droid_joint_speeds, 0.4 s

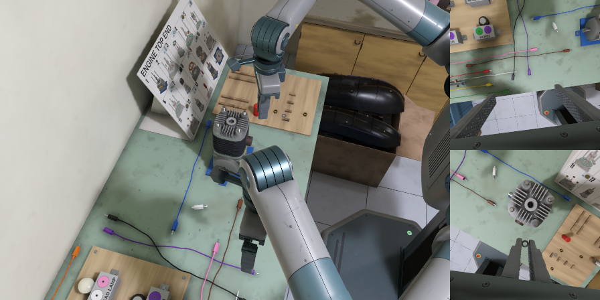R joints 112 16 -98 93 -69 88 53, 579 -4 1056, -1 -1 -100, 39 -92 0, 14. L joints 116 63 -92 112 -71 105 -129, 505 376 1101, 0 0 -100, 1 -100 0, 128. Torso joints 652. Base. Camera 466 737 1924, 16 -55 -82, -96 -29 0

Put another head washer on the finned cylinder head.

[-0.07, -0.28, -0.01, -0.46, -0.03, 0.04, -0.17, 0.90, 0.00, -0.01, 0.00, 0.01, 0.00, 0.00, 0.01, 0.00, 0.000, 0.000, 0.000, 0.000]
